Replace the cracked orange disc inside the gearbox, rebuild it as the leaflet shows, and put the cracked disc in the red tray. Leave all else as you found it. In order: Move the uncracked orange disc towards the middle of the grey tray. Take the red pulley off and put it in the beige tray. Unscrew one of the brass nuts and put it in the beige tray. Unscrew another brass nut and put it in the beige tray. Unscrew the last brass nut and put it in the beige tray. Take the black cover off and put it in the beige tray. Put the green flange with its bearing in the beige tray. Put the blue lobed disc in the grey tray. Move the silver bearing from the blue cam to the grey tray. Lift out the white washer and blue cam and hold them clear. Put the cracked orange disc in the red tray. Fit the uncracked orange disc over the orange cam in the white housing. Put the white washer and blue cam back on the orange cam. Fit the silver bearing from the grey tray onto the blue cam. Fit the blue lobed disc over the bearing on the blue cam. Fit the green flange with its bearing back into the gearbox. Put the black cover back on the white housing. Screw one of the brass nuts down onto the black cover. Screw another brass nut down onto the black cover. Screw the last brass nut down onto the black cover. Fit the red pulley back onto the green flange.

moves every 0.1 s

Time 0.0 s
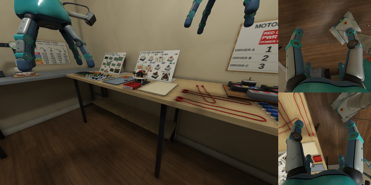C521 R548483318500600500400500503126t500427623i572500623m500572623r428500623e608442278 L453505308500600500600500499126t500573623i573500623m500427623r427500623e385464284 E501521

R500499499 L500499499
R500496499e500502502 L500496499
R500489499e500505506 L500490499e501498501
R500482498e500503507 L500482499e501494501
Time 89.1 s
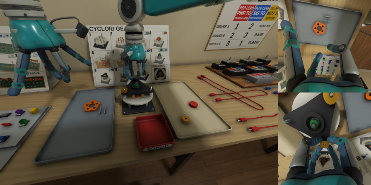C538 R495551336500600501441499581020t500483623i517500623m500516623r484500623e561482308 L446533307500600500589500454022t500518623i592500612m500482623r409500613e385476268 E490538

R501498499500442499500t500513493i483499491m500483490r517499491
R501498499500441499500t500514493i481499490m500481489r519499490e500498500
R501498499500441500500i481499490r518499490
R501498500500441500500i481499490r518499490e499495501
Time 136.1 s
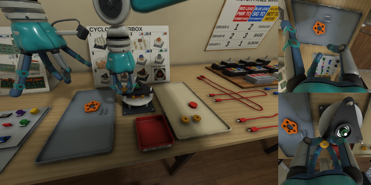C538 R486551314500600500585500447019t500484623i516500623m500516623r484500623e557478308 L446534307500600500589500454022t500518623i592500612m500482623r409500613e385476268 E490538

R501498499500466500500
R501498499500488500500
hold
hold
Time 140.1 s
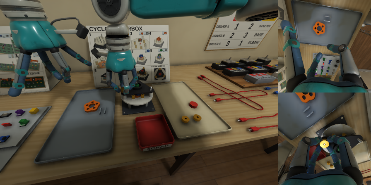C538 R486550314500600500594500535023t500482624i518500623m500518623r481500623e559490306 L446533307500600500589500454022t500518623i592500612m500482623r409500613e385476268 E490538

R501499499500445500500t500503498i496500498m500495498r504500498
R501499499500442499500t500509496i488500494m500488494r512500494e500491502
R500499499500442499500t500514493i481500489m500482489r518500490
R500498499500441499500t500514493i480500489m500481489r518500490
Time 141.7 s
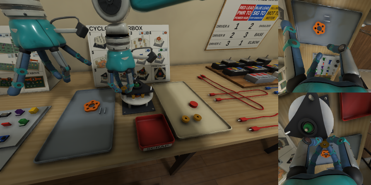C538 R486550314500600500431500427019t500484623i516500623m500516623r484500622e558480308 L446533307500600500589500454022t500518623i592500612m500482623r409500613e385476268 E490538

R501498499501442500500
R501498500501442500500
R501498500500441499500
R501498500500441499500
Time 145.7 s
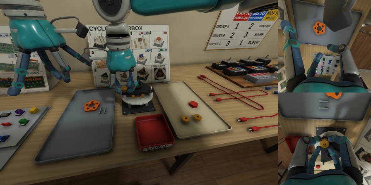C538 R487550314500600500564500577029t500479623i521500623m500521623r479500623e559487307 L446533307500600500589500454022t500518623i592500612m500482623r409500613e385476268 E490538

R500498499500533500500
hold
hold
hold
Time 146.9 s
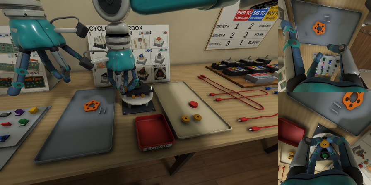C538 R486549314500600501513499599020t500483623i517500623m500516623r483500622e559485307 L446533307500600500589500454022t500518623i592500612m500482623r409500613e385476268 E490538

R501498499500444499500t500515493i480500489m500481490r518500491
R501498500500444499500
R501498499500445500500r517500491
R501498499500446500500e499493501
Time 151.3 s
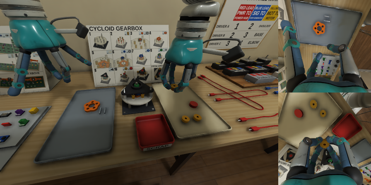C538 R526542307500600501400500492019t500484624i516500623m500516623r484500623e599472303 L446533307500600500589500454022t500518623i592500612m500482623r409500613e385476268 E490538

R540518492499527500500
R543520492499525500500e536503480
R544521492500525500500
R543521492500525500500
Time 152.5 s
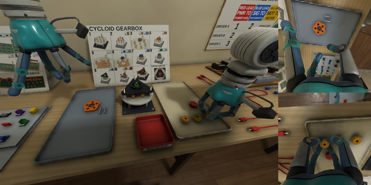C538 R562569301500600500423500563019t500484624i516500623m500516623r484500623e625481286 L446533307500600500589500454022t500518623i592500612m500482623r409500613e385476268 E490538

R500505499
R500504499
hold
hold
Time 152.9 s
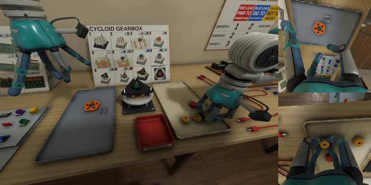C538 R562570302500600500423500563020t500484624i516500623m500517623r483500623e625482286 L446533307500600500589500454022t500518623i592500612m500482623r409500613e385476268 E490538

hold
Rt500508496i490500495m500490495r509500496
Rt500501500i499500500m500499500r501500500
Rt500498500i501500500m500501500r499500500
Rt500497500i502500500m500502500r497500500
Rt500497500i503500500m500504500r496500500
Rt500494500i505500500m500506500r494500500
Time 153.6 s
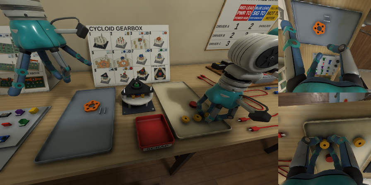C538 R562571302500600500423500563024t500481624i519500623m500519623r481500623e625482286 L446533307500600500589500454022t500518623i592500612m500482623r409500613e385476268 E490538

Rt500494500m500505500r496500500
Rm500503500r498500500
Rt500497499m500501500
hold
R500495499t500500499
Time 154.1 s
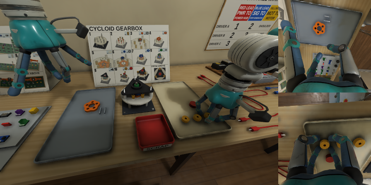C538 R562571301500600500423500563035t500475623i523500623m500523623r477500623e625482286 L446533307500600500589500454022t500518623i592500612m500482623r409500613e385476268 E490538

R500489499t500501500
R500484500
R500483500t500501501
R500486499
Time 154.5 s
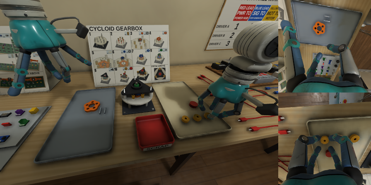C538 R562565302500600500423500563034t500476623i523500623m500523623r477500623e626479285 L446533307500600500589500454022t500518623i592500612m500482623r409500613e385476268 E490538

hold
hold
hold
hold
R491493502t500496500i504500500m500504500r496500500
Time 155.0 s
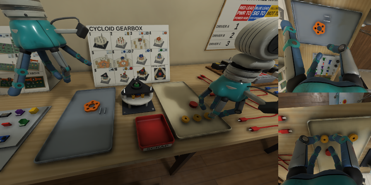C538 R562564302500600500423500563034t500476623i523500623m500524623r477500623e626478285 L446533307500600500589500454022t500518623i592500612m500482623r409500613e385476268 E490538

R482487505t500490500i510500500m500510500r490500500
R474482508
R469479510501499500500i507500500e476497520
R464476511e470494523
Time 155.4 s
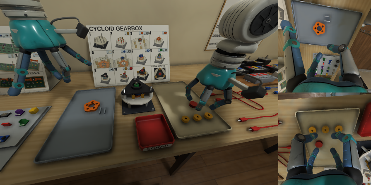C538 R551557305500600501422499563052t500467623i532500623m500532623r468500623e619478292 L446533307500600500589500454022t500518623i592500612m500482623r409500613e385476268 E490538

R461474512500499500500
R459475513
R459477514500499500500
R457481514
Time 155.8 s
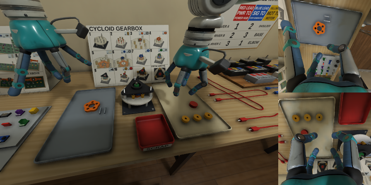C538 R531546312500600500421500562053t500467623i533500623m500533623r467500623e604475301 L446533307500600500589500454022t500518623i592500612m500482623r409500613e385476268 E490538

R455485514500499500500
R454490515501498500500
R454494515501498500500
R457497514
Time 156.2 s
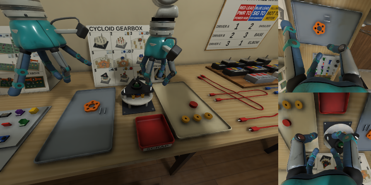C538 R513543317500600500420500560053t500467623i533500623m500533623r467500623e585476308 L446533307500600500589500454022t500518623i592500612m500482623r409500613e385476268 E490538

R461499512500499500500
R467499510
R474499508501499501500e473499501
R486499504
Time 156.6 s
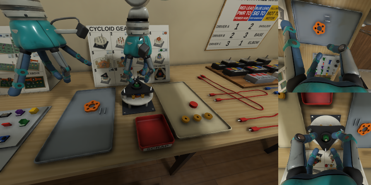C538 R498543322500600500419500559053t500467623i533500623m500533623r467500623e569477309 L446533307500600500589500454022t500518623i592500612m500482623r409500613e385476268 E490538

hold
hold
hold
hold
hold
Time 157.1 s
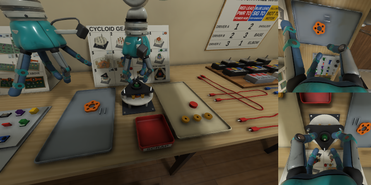C538 R497543322500600501419499559053t500467623i533500623m500533623r467500623e569477309 L446533307500600500589500454022t500518623i592500612m500482623r409500613e385476268 E490538

hold
R500506500
R499514501
R499516500
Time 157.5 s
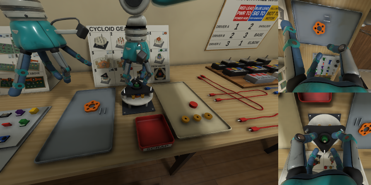C538 R497547323500600501419499559053t500467623i533500623m500533623r467500623e568479309 L446533307500600500589500454022t500518623i592500612m500482623r409500613e385476268 E490538

R500513499
R500509499
R500506499
R500503499
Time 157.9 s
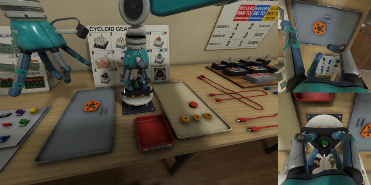C538 R497551323500600501419499559053t500467623i533500623m500533623r467500623e567482308 L446533307500600500589500454022t500518623i592500612m500482623r409500613e385476268 E490538

hold
hold
Rt500506500i495500500m500495500r505500500
hold
Rt500506500i495500500m500495500
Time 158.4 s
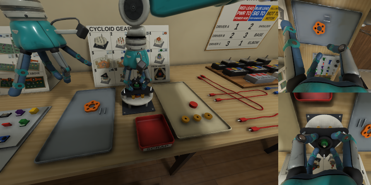C538 R497552323499600501419499559046t500471623i530500623m500530623r470500623e567482308 L446533307500600500589500454022t500518623i592500612m500482623r409500613e385476268 E490538

Rt500506500i495500500m500495500r505500500
Rt500506500i495500500m500495500
Rt500500499i497500500m500499500r502500500
Rt500508497i490500496m500489496r509500497
Rt500515493i480500491m500480491r519500492
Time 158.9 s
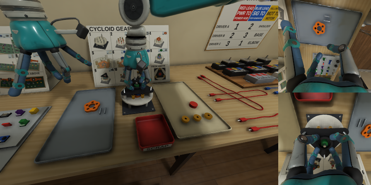C538 R497552323500600500419499559040t500474623i526500623m500527623r473500623e567482308 L446533307500600500589500454022t500518623i592500612m500482623r409500613e385476268 E490538

Rt500520491i473500487m500473487r526500487
Ri475500487
R500496500i475500488
R500493500
R500489500
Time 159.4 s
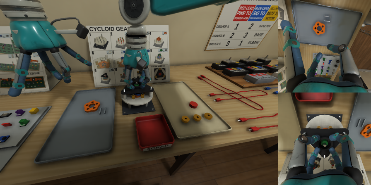C538 R497550323500600500419499559038t500475623i525500623m500527623r474500622e568482308 L446533307500600500589500454022t500518623i592500612m500482623r409500613e385476268 E490538

R500487500
R500485499
R500483499
R500486499
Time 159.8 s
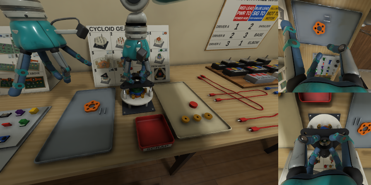C538 R497544323499600501419499559038t500475623i525500623m500527623r474500622e568479309 L446533307500600500589500454022t500518623i592500612m500482623r409500613e385476268 E490538

hold
hold
hold
R508494502500502500500
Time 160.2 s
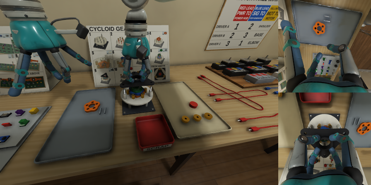C538 R498544323500600501419499559038t500475623i525500623m500527623r474500622e568478309 L446533307500600500589500454022t500518623i592500612m500482623r409500613e385476268 E490538

R517490505500506500500
R527492509500511500500
R536496511500514500500
R543498513500517500500e537494496
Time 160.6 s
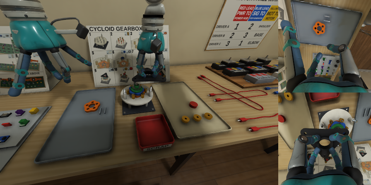C538 R511541327500600501431499573038t500475623i525500623m500527623r474500622e579476308 L446533307500600500589500454022t500518623i592500612m500482623r409500613e385476268 E490538

R545501514500518500500
R545507515500516500500
R544514515500515500500
R539523513500512500500
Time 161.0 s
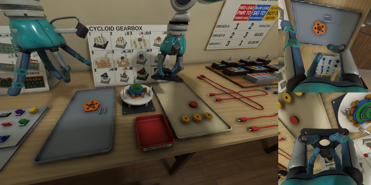C538 R530546334500600501451499587038t500475623i525500623m500527623r474500622e594476305 L446533307500600500589500454022t500518623i592500612m500482623r409500613e385476268 E490538

R534529512500509500500
R528529509500506500500
R522526507500504500500
R514523504500503500500
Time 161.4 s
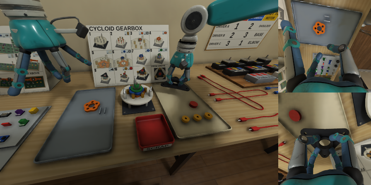C538 R542559338500600500459500591038t500475623i525500623m500527623r474500622e601482302 L446533307500600500589500454022t500518623i592500612m500482623r409500613e385476268 E490538

R507520502
R503518501
R501517500e496507500
R500512499
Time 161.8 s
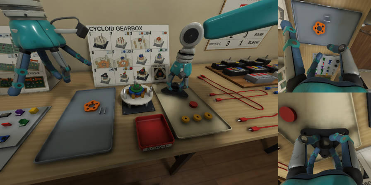C538 R543568339500600500459500591038t500475623i525500623m500527623r474500622e600487301 L446533307500600500589500454022t500518623i592500612m500482623r409500613e385476268 E490538

R499507499i476501488m499474487r525501488
R500505499
R500504499t500517492i476501488m499474487r525501488
Ri476501488m499474487r525501488
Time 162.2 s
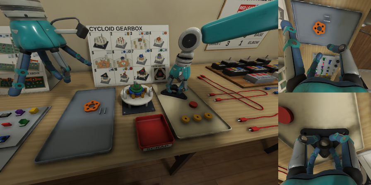C538 R543570339500600500459500591038t500475623i525500623m500527623r474500622e599488301 L446533307500600500589500454022t500518623i592500612m500482623r409500613e385476268 E490538

Ri476501488m499474487r525501487
Ri476501488m499474487r525501487
Ri476501488m499474487r525501487
Rt500513495i481501492m499480491r519501492
Rt500505499i493500498m500493498r507500498
Rt500499500i501500500m500501500r499500500
Rt500498500i502500500m500502500r498500500
Rt500497500i503500500m500503500r498500500
Rt500496500i504500500m500504500r497500500
Rt500494500i506500500m500505500r495500500
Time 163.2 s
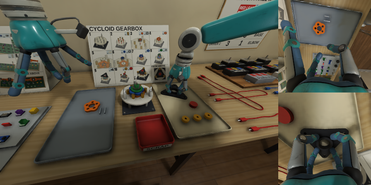C538 R543570339500600500459500591045t500472623i529500623m500530623r471500623e599488301 L446533307500600500589500454022t500518623i592500612m500482623r409500613e385476268 E490538

Rt500493500r494500500
Rt500494500i504500500r494500500
Rt500496500m500502500
R501499500i502500501r496500501
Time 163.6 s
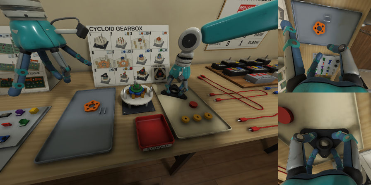C538 R543570339500600500459500591055t500465623i533500623m500534623r465500622e599488301 L446533307500600500589500454022t500518623i592500612m500482623r409500613e385476268 E490538

R501493500t500502500i496500499m500495499r504500500
R501486499t500511498i485500496m500485496r515500497
R500482499t500518495i476500491m500476492r525500492
R500483499t500499501i504500501m500504501r498500501
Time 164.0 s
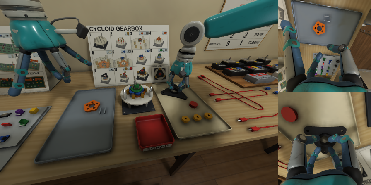C538 R543565339500600500459499591027t500477620i518500618m500518618r481500619e601486301 L446533307500600500589500454022t500518623i592500612m500482623r409500613e385476268 E490538

R500489499
hold
hold
hold
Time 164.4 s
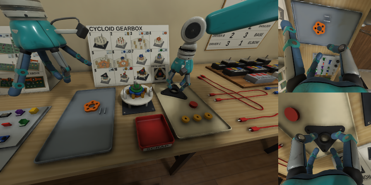C538 R543563339500600500459499591051t500467623i532500623m500532623r468500623e601485301 L446533307500600500589500454022t500518623i592500612m500482623r409500613e385476268 E490538

R494490497500499500500t500501500i501500500m500501500r501500500
R487481495500497500500t500506499i493500499m500493499r508500498
R482474493500495500500t500502500i498500500m500498500r502500500
R479470491500494500500t500507498i491500498m500491498r509500498
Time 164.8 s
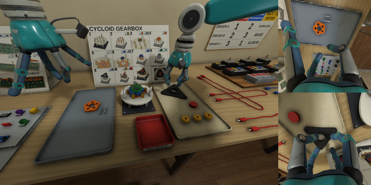C538 R538557337500600500455500589045t500471623i529500622m500529622r472500622e600482303 L446533307500600500589500454022t500518623i592500612m500482623r409500613e385476268 E490538

R473469489500492500500t500498500i502500501m500502501r497500501
R467471487500490499500r497500501e479485509
R462476486500488499500i504500501m500504501
R459482485500486500500
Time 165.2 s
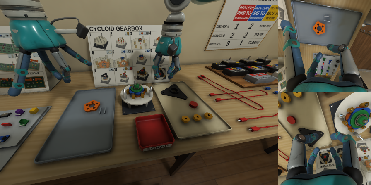C538 R522544331500600500440500580048t500469623i530500623m500530623r470500623e591476306 L446533307500600500589500454022t500518623i592500612m500482623r409500613e385476268 E490538

R457490484500485500500r499500500
R457495484500485500500
R459498485500485500500
R464500487501487500500
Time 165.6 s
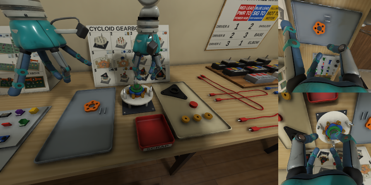C538 R503542325500600500424500565048t500469623i531500623m500531623r469500623e575477309 L446533307500600500589500454022t500518623i592500612m500482623r409500613e385476268 E490538

R474506490501491500500
R485511494500494500500e484503500
R494508497e492501500
R498501499e498501500
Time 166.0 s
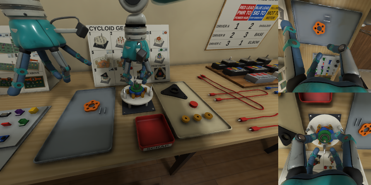C538 R497546323501600500419500559048t500469623i531500623m500531623r469500623e568478309 L446533307500600500589500454022t500518623i592500612m500482623r409500613e385476268 E490538

Re500501500
hold
hold
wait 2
R500506499
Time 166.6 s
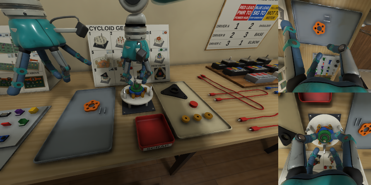C538 R497546323500600501419500559048t500469623i531500623m500531623r469500623e567478309 L446533307500600500589500454022t500518623i592500612m500482623r409500613e385476268 E490538

R500514499
R500515499
R500512500
R500509500
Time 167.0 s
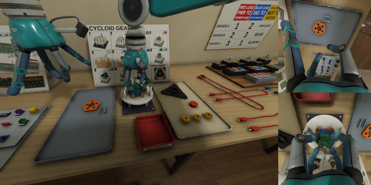C538 R497552323500600500419500559048t500469623i531500623m500531623r469500623e567482308 L446533307500600500589500454022t500518623i592500612m500482623r409500613e385476268 E490538

R500506499
hold
R500500499
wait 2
Rt500504500i496500500m500496500r505500500
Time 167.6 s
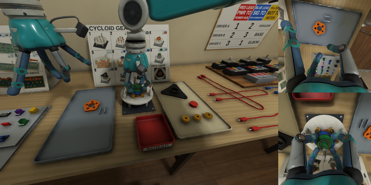C538 R497554323500600500419500559048t500469623i530500623m500531623r469500623e566483308 L446533307500600500589500454022t500518623i592500612m500482623r409500613e385476268 E490538

Ri495500500
Rt500504500m500496500r505500500
Rt500499500i501500500m500495500r501500500
Rt500503499i495500498m500496499r506500498
Rt500506498i490500497m500492497r510500496
hold
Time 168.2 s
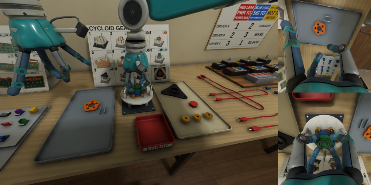C538 R497554323500600500419500559040t500472623i527500623m500526623r474500623e566483308 L446533307500600500589500454022t500518623i592500612m500482623r409500613e385476268 E490538

R501496499i492500498r508500498
R501495499t500504499i493500498m500494498r508500498
R500492500t500503499i491500497m500493498r509500497
R500490499t500504499i490500496m500491497r511500496
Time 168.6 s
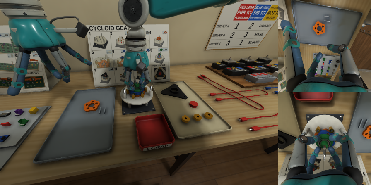C538 R497552323500600500419500559034t500477622i525500622m500524622r476500623e567482308 L446533307500600500589500454022t500518623i592500612m500482623r409500613e385476268 E490538

R500488499t500505498i488500495m500490496r512500495
R500486499t500506498i487500495m500489496r513500495
R500486499t500507497i486500494m500488495r515500494
R500487499t500508497i485500494m500486495
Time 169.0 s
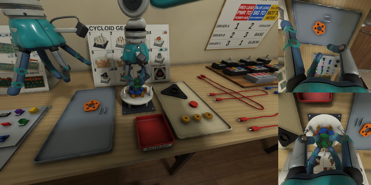C538 R497547323500600501419500559034t500477622i525500622m500524622r476500623e567479309 L446533307500600500589500454022t500518623i592500612m500482623r409500613e385476268 E490538

R500492499t500509497i483500493m500485494r517500493
Rt500510496i482500492m500484493r518500492
hold
hold
R502487498 Lt500508500m500491501
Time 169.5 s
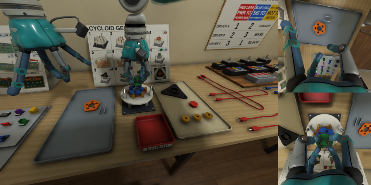C538 R497545323500600500419500559033t500477622i525500623m500523622r476500623e567478309 L446533307500600500589500454022t500518623i592500612m500482623r409500613e385476268 E490538

R506477498 L502499500t500517500m500483501
R519478495 L512500502t500519499m500480500
R534486492 L524503506
R544493491 L535505510
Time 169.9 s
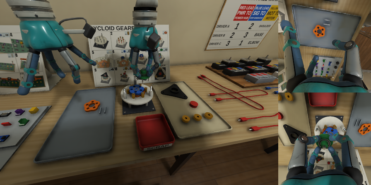C538 R505538321500600501419500559033t500477622i525500623m500523622r476500623e577474309 L451534308500600500589500454058t500536623i592500612m500465623r409500613e390477271 E490538

R548498489e548494492 L542506512t500502500
R549503488e547496489 L548507513501500500500
R547510489e543499487 L551507514
R541521491 L552508514
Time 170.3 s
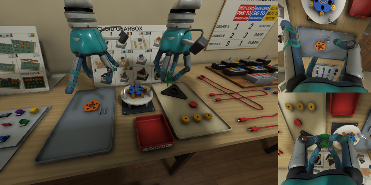C538 R526540317500600501419499559033t500477622i525500623m500523622r476500623e597473305 L471538315499600500589501454064t500538623i592500612m500461623r409500613e408480280 E490538

R533530493 L551508514
R524532495 L548507514
R517530496 L543508512
R511526498 L532512509
